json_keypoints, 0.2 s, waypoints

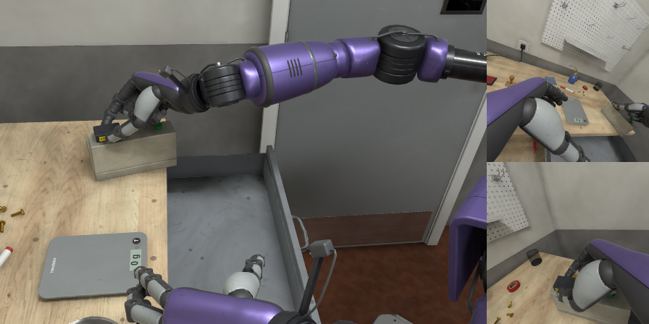R 1004 376 1045, 40 62 -67, 87 -50 5, 17, tips 28 54 216, 26 117 218, 12 79 109, -18 75 98, -39 73 89. L 499 607 1104, 62 -61 -49, -67 -74 7, 168, tips 26 19 216, 37 -182 218, 7 -183 219, -22 -184 213, -49 -181 180. Camera 117 1032 1817, 45 -63 -63, -79 -61 5
{"right": {"points": [956.3, 301.0, 1125.7, 987.8, 385.3, 1044.1, 1020.1, 366.8, 1046.0], "thumb": [28.3, 54.3, 216.2], "index": [25.9, 116.5, 218.4], "middle": [11.6, 79.1, 109.2], "ring": [-17.5, 75.5, 98.0], "little": [-38.6, 72.9, 89.0]}, "left": {"points": [424.5, 680.1, 1163.2, 436.3, 537.6, 1110.4, 562.3, 676.5, 1098.1], "thumb": [26.3, 18.5, 216.2], "index": [36.8, -182.4, 218.3], "middle": [7.0, -183.0, 219.2], "ring": [-21.9, -184.0, 212.8], "little": [-49.1, -180.8, 180.0]}}

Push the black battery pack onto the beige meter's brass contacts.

{"right": {"points": [957.6, 308.1, 1104.6, 994.0, 387.9, 1022.0, 1013.4, 376.7, 1022.8], "thumb": [30.4, 99.1, 198.7], "index": [34.0, 70.4, 200.9], "middle": [11.6, 79.1, 109.1], "ring": [-18.2, 75.5, 98.1], "little": [-37.7, 72.5, 89.4]}, "left": {"points": [426.8, 681.3, 1162.0, 438.5, 538.7, 1109.4, 564.5, 677.6, 1096.7]}}
